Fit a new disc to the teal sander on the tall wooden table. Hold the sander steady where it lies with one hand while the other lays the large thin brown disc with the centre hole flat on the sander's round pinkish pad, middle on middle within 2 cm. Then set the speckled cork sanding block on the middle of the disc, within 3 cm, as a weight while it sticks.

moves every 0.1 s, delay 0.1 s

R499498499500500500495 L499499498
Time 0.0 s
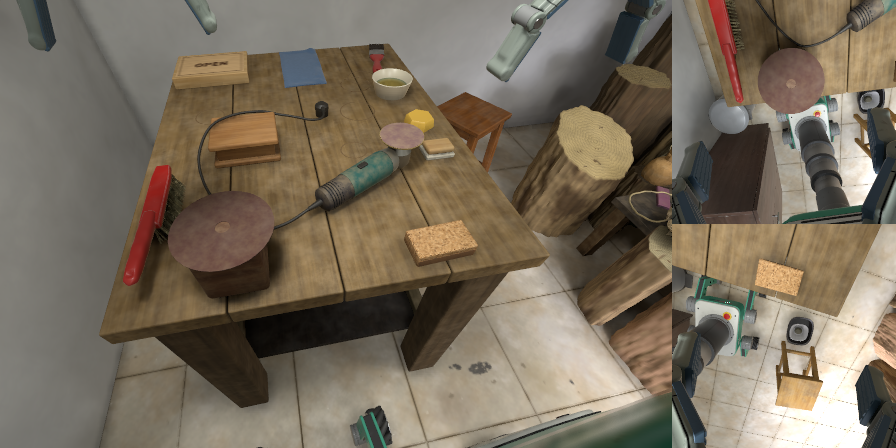C550 R555535327500600500596500528116e633492294 L456529328500600500596500528116e421460251

R495502498500500503500 L502503501501502500500
R488509498499501508487 L508508505502505499496
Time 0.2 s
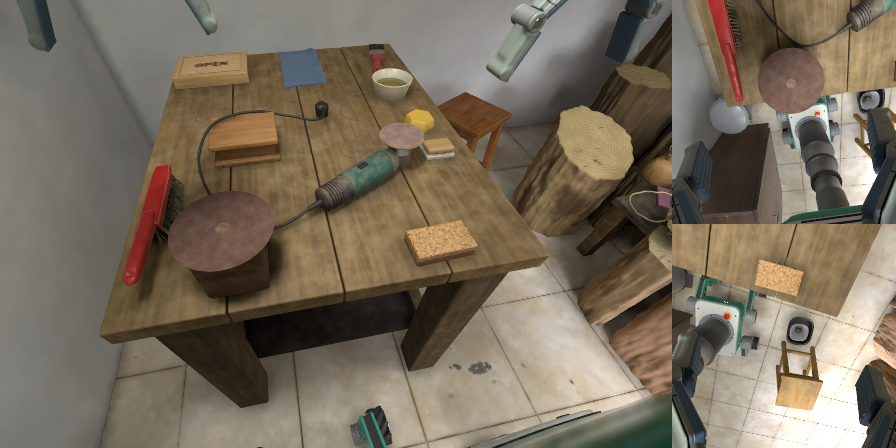C550 R555535327500600500596500528116e633491294 L456529328500600500596500527116e421460251

R481517498498502513500 L514516509503509499500
R476522498497502516492 L519521513504511499497
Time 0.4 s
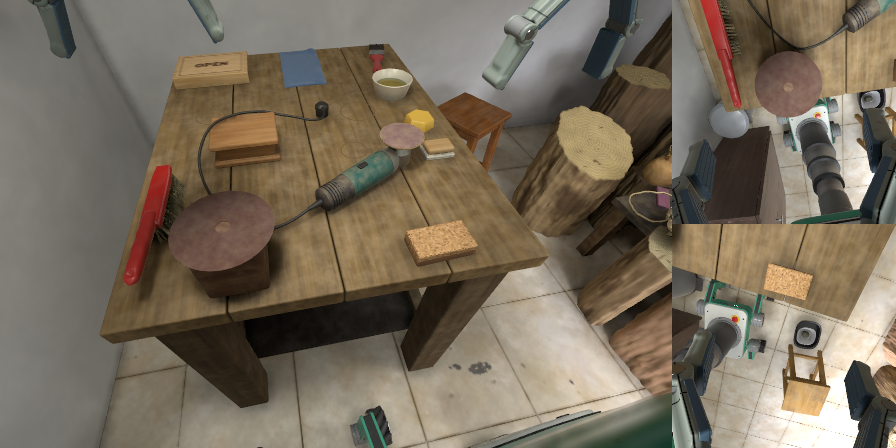C550 R552538327493600499596507527103e634493295 L458531330501600501597499523112e421461252

R473524498497502518500 L521524515505513499500
R471525498497502520492 L522525516505514498497
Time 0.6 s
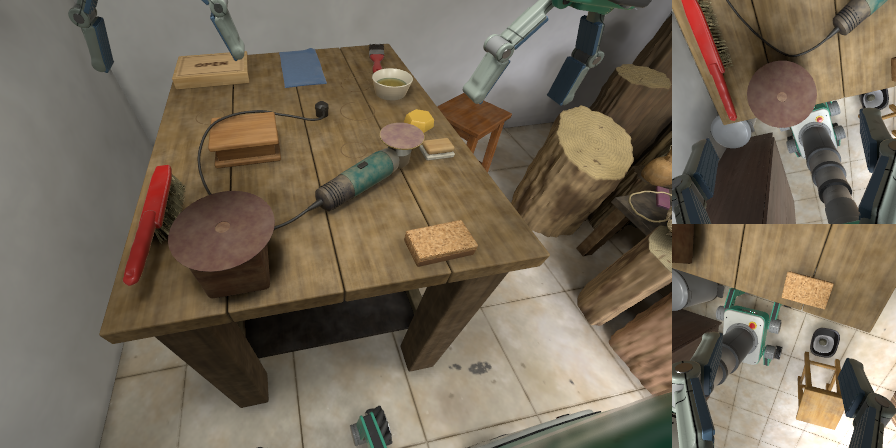C550 R547543326481598497595519525095e635496296 L462536333501600504599498515109e423463255

R470525498497502520500 L523526516505514498500
R471524498497502520492 L523526516506514498497
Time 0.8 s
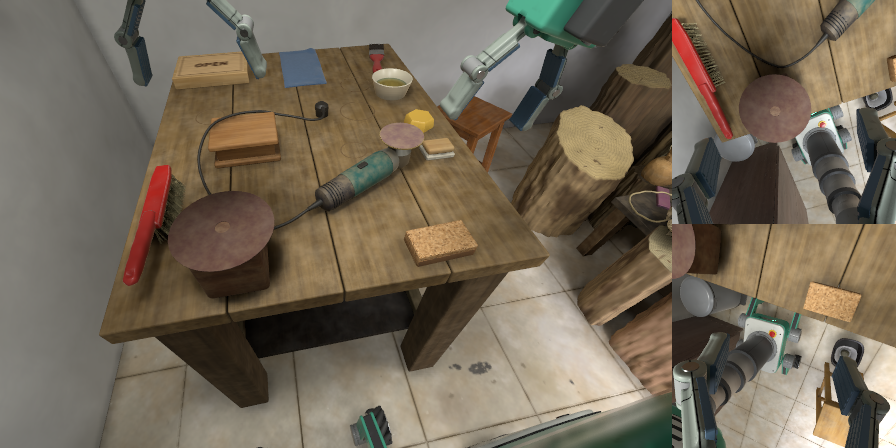C550 R540550326465593495591536523087e637502297 L468543337504600508600496502106e425467261

R471524497497502520500 L523526516506514498500
R471524497497503520492e507527507 L522525516506514498497
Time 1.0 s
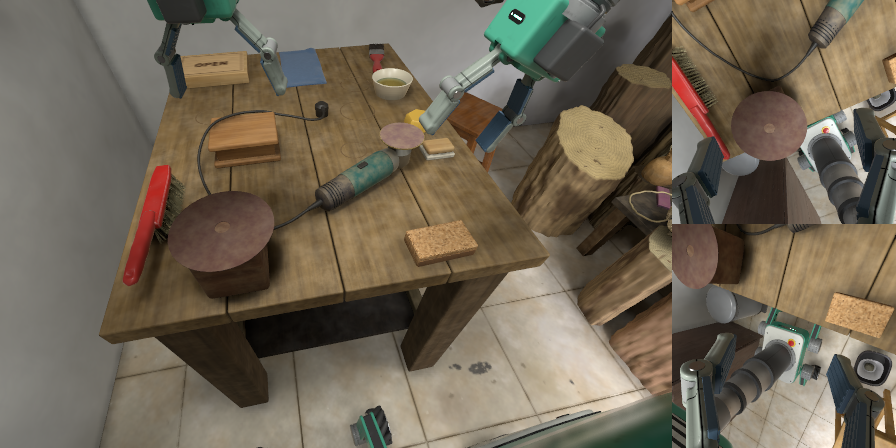C550 R535554326455589493587545521078e638504298 L472548340505599510600495494103e426468263

R471525497497503520500 L523525516505514498500
R471525498497502520492 L523526516505514498497
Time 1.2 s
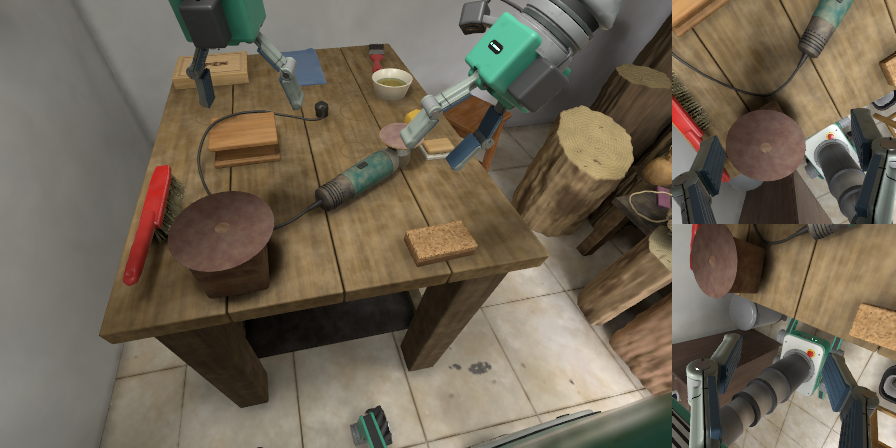C550 R529559326443582493580557518070e639509299 L477553344507599513599495484100e428472267

R471524498497502520500 L523526516506514498500e508524522
R471524498497503520492 L522526515506514498497e507525521
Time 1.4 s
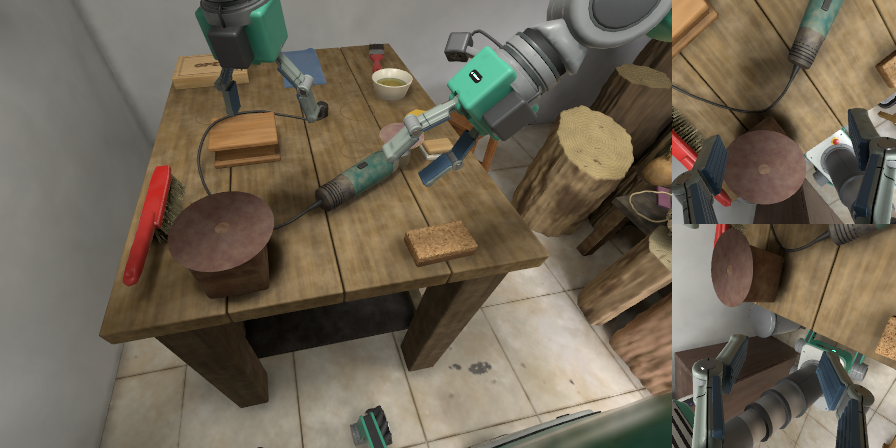C550 R524565325433573491572568516062e639514301 L482559347510598515596494473097e430476271

R472524498497503520500 L521527515506514498500e508526521
R472524497497502521492 L520528514506514498497
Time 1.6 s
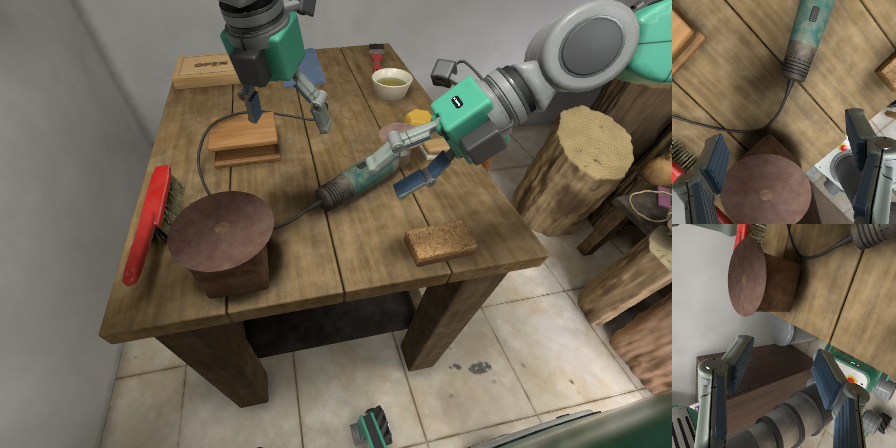C550 R516571325421560491559580512054e638521305 L488566351514597519592494461094e432483277

R472524498497502520500 L519529513505514498500
R471523498497503519500 L517530512505514499500
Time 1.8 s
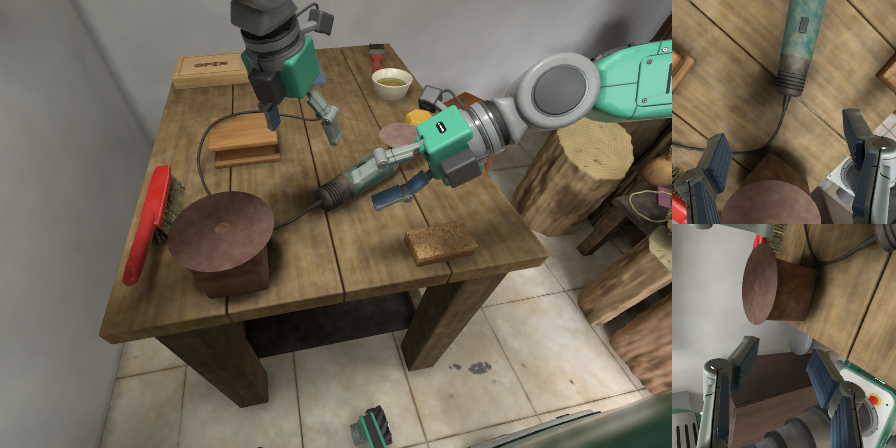C550 R512575325415551490550586510045e637524306 L491571354516597520589495454091e433485279

R472521498498503518493 L515529511505513499497
R474518497498502517500e492557507 L512527509505512498500
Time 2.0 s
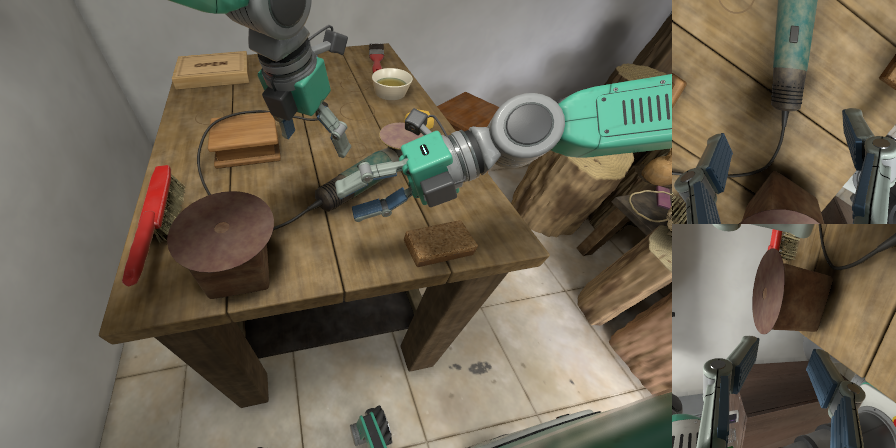C550 R506580325409540491539592507041e635532310 L494578356519596521584496445088e434491283

R475515497498502516500e492560502 L510526507505511498500
R473513498498502516500e488566498 L509526506505510498500
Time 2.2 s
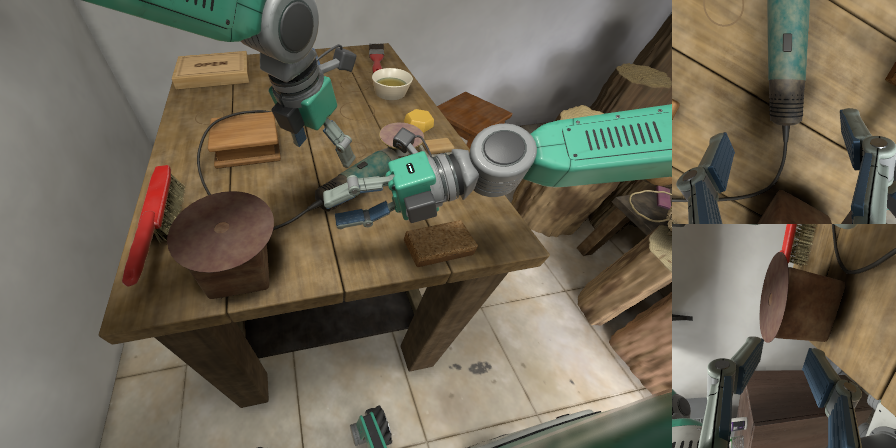C550 R501584325405529491529596505038e633543312 L497584358522595522579496438088e435496285

R472513498497502516500e485571493 L508527505504510499500
R473511497497502516500e482568489 L506526504504510499496
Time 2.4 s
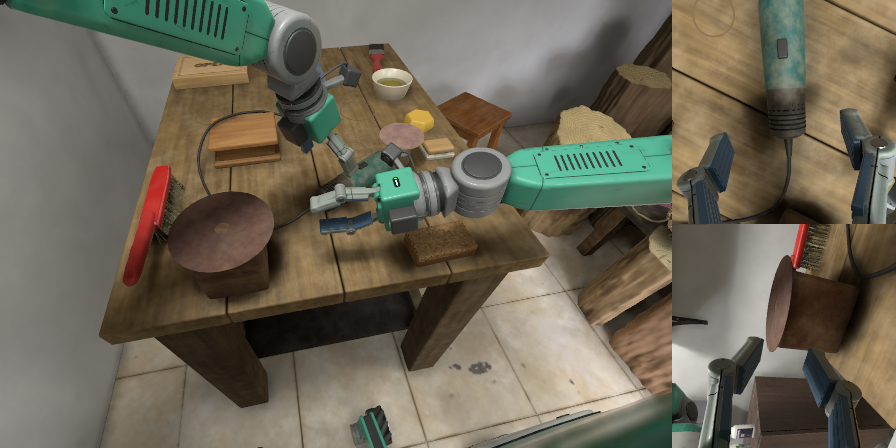C550 R496587324402518492518598503038e630555312 L499589360525594524574498433088e436500288

R475508497498503515500 L504523503504509499500
R481504498499503511500 L502516501503507499500
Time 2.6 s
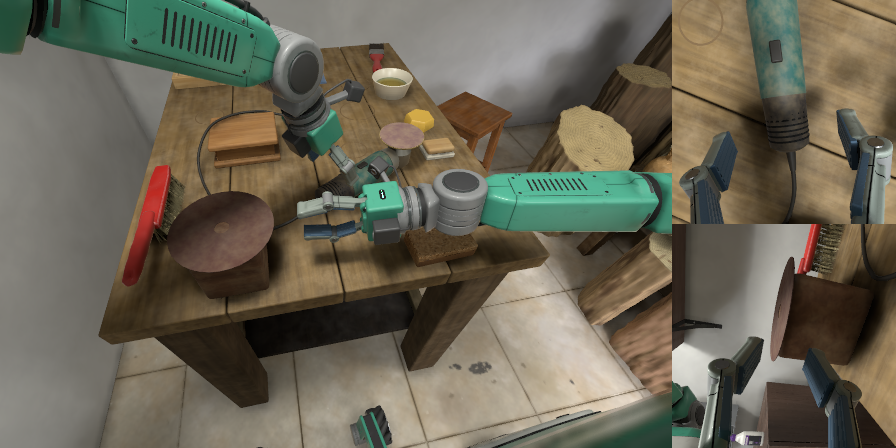C550 R490589324401508493508600501038e626568310 L500595361527593524569499427084e436505289

L501507499
R497498499
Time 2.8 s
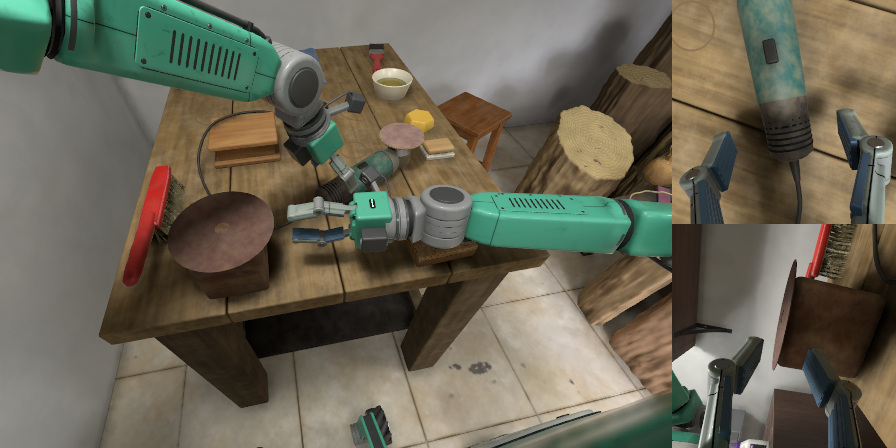C550 R487590324400501495501600500038e623578308 L501599361528593524565500424084e436508291

R500498499500500501500
hold
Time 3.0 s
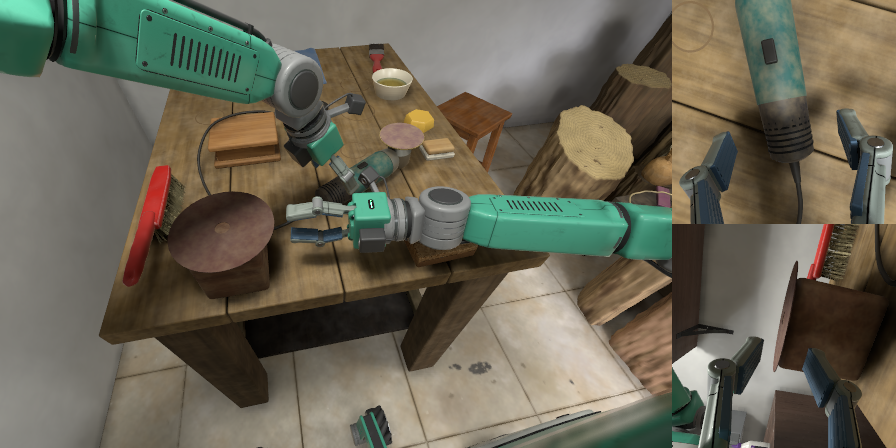C550 R487590324400501495501600500038e623580307 L501599361528593524565500424084e436509291

R499499499
hold
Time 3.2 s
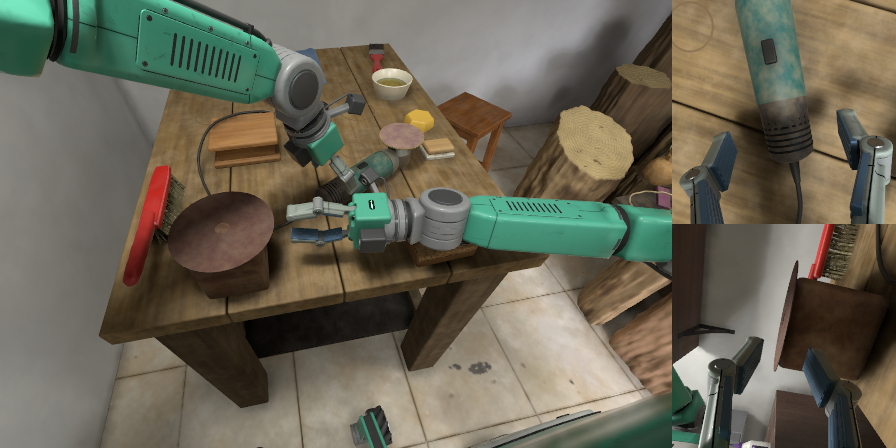C550 R487590324400500495500600500038e623581307 L501599361528593524565500424084e436509291

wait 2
R499497498 L499497498
L499496497
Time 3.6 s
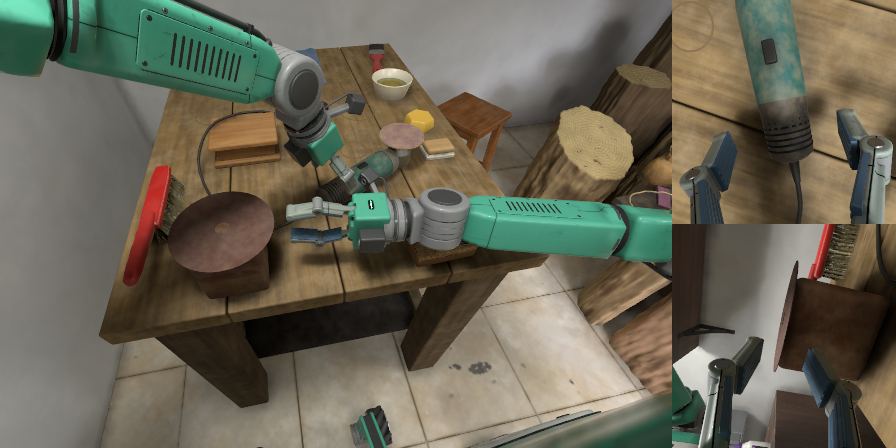C550 R487590324400500495500600500038e622581307 L501599361528593524565500424084e436509291

hold
hold
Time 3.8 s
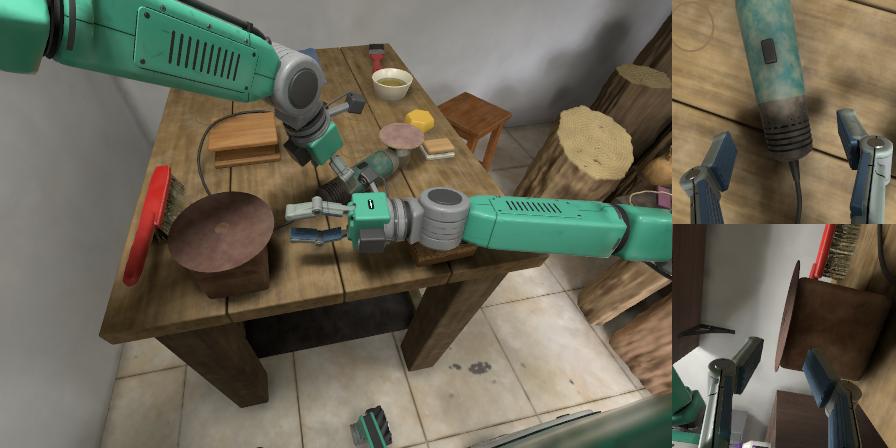C550 R487590324400500495500600500038e622581307 L501598361528593525565500424084e436508291

hold
R489499498 L501510501
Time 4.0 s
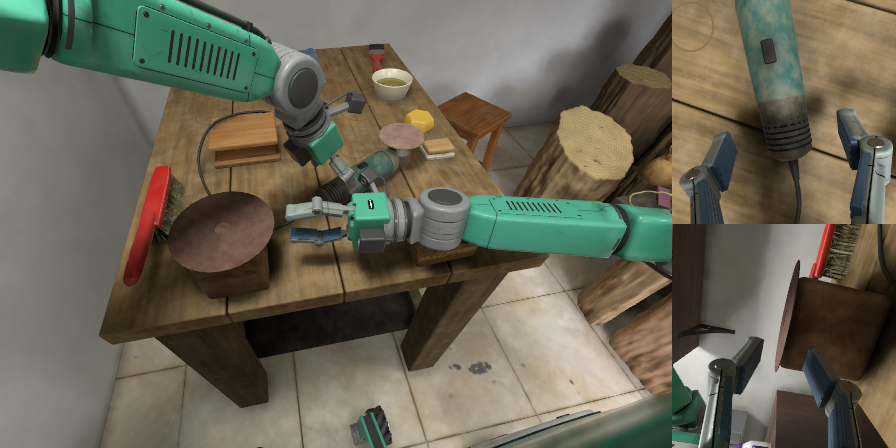C550 R487590324400500495500600500038e622581307 L501598361528593525565500424084e435508291

R479499498 L503522502
R476499498 L504529503
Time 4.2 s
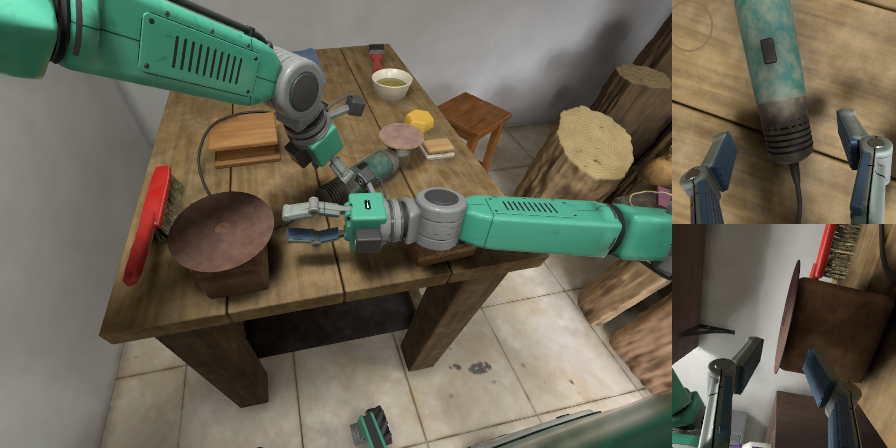C550 R483590324400500495500600500038e619582309 L502603362528593524565500424084e437512292

R481499498 L503527503
R490499498 L503521501
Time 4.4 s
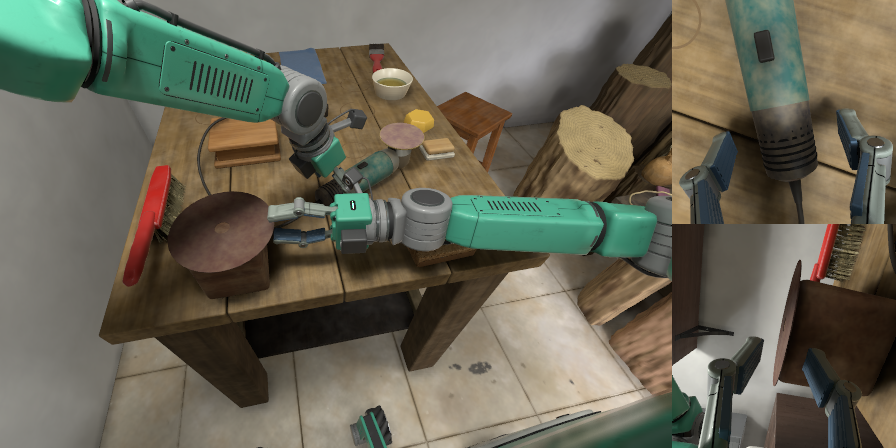C550 R480590323400500495500600500038e617582310 L502607362528593524565500424084e438514292

R496498498 L503514500
L501507500
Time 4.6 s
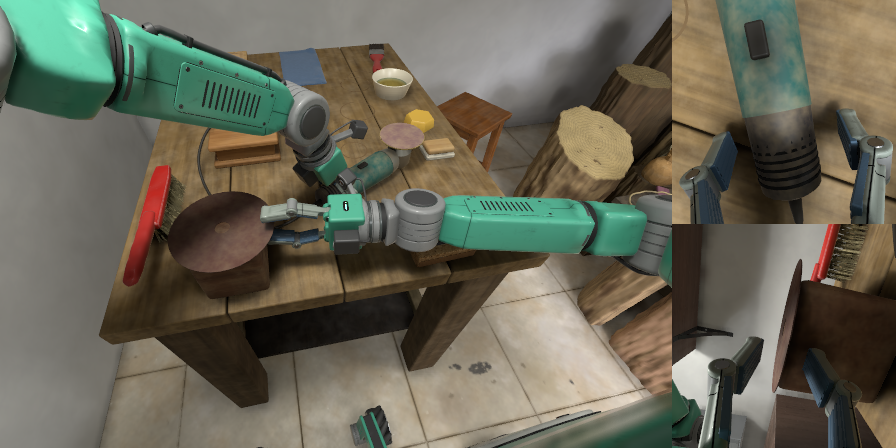C550 R478590323400500495500600500038e615582311 L503612363528593524565500424084e440519293

L500502499
hold
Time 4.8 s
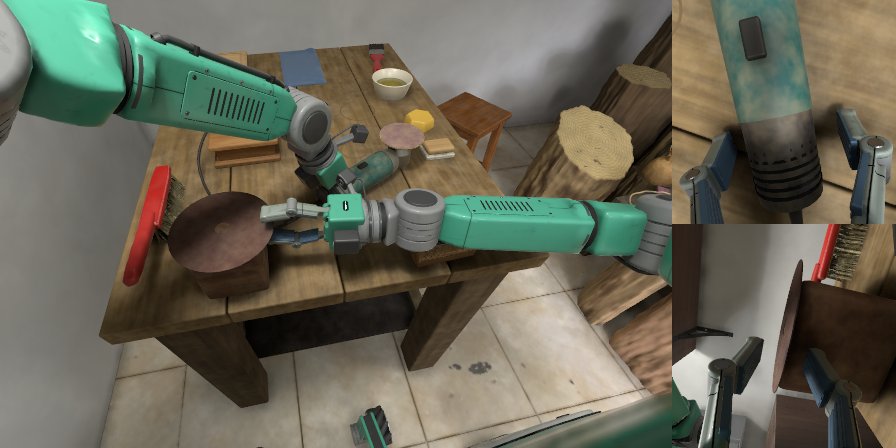C550 R478590323400500495500600500038e615582311 L503613363528593524565500424084e440519294

R500499499500500499462 L499497499500500500460
L499498499500500500460
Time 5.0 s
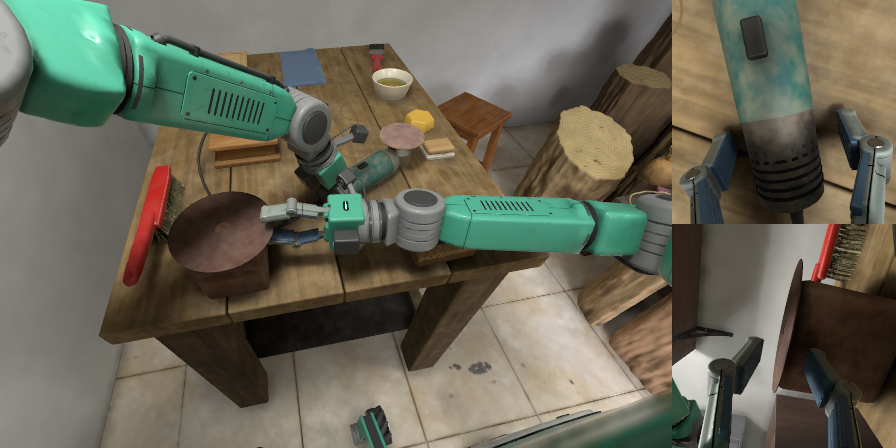C550 R478590323400500495500600500038e615582312 L503613363528593524565500424084e440520294

L499498499500500500460
hold
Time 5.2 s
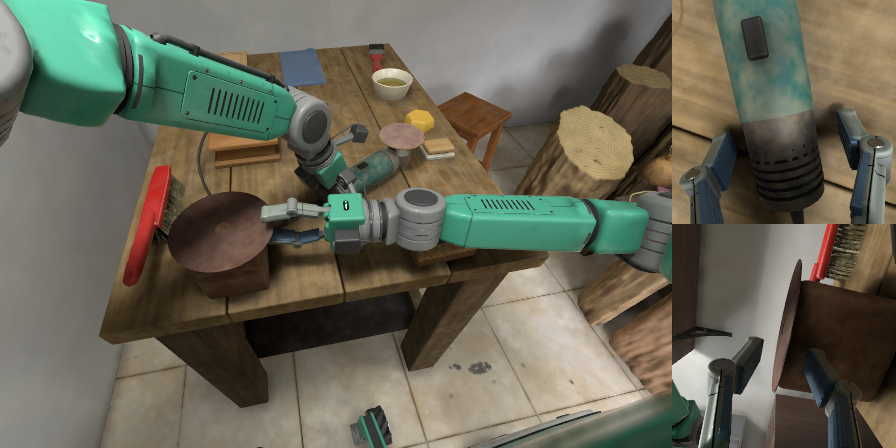C550 R478590323400501495501600500037e615582312 L503613363528593524565500424080e440520294

R499498499 L500498498500500500471
L500498498
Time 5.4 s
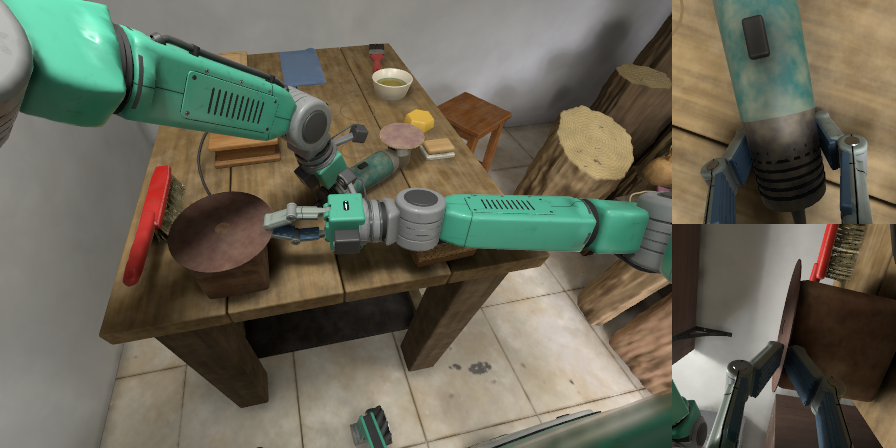C550 R478590323400501495501600500001e615581312 L503613363528593524565500424049e440520294

R499497499
R500490498
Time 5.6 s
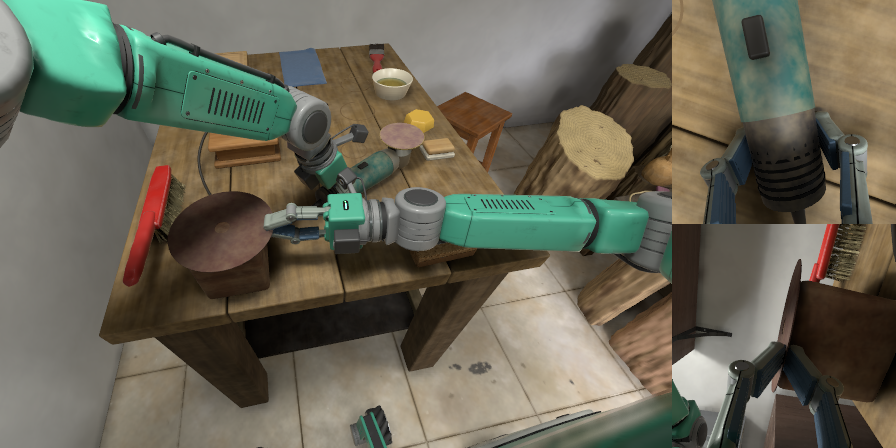C550 R478590323400501495501600500001e615581312 L503613363528593524565500424049e440520294

R500482498 L500498498500500499490
R499478499
